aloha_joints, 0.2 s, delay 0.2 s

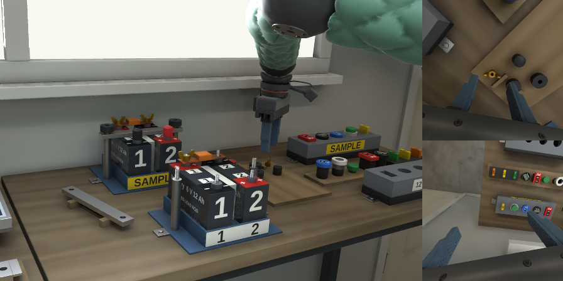R joints 120 59 -99 114 -70 99 -124, 661 -302 343, 0 0 -100, 0 100 0, 110. L joints 103 29 -113 94 101 -73 73, 827 69 65, 0 0 -100, -21 98 0, 48. Torso joints 571. Base. Camera 250 1045 400, 59 -76 -29, -78 -63 6
[1.803, 0.502, -1.971, 1.634, 1.756, -1.271, 1.273, 0.43, 2.087, 1.028, -1.725, 1.995, -1.217, 1.722, -2.168, 1.00, 0.571, 0.000, 0.000, 0.000]

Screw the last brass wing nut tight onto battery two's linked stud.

[1.793, 0.500, -1.974, 1.631, 1.749, -1.264, 1.300, 0.36, 2.087, 1.028, -1.725, 1.995, -1.218, 1.722, -2.168, 1.00, 0.571, 0.000, 0.000, 0.000]
